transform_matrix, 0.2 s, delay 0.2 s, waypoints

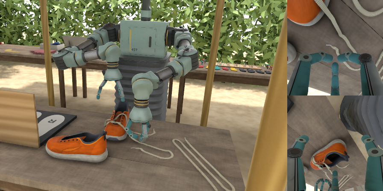R 357 -83 129, 5 7 -100, -39 92 4, 142, tips 0 -82 146, 71 41 146, -71 41 147. L 618 125 44, 3 0 -100, -90 44 -2, 14, tips 0 15 132, 13 -7 132, -13 -8 132. Base. Camera 1478 313 535, -93 -19 -32, -22 97 5
right matrix: -0.919 -0.391 0.053 0.357 -0.387 0.920 0.069 -0.083 -0.076 0.042 -0.996 0.129; gripper: 0.142; thumb: 0.000 -0.082 0.146; index: 0.071 0.041 0.146; middle: -0.071 0.041 0.147
left matrix: -0.439 -0.898 0.026 0.618 -0.898 0.439 0.004 0.125 -0.015 -0.022 -1.000 0.044; gripper: 0.014; thumb: 0.000 0.015 0.132; index: 0.013 -0.007 0.132; middle: -0.013 -0.008 0.132
base: 0.000 0.000 0.000

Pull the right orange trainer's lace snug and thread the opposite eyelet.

right matrix: -0.919 -0.391 0.052 0.356 -0.387 0.920 0.068 -0.083 -0.075 0.043 -0.996 0.128; middle: -0.071 0.040 0.146
left matrix: -0.162 -0.987 0.004 0.621 -0.987 0.162 0.000 0.131 -0.001 -0.004 -1.000 0.042; gripper: 0.015; thumb: 0.000 0.015 0.133; middle: -0.013 -0.008 0.133
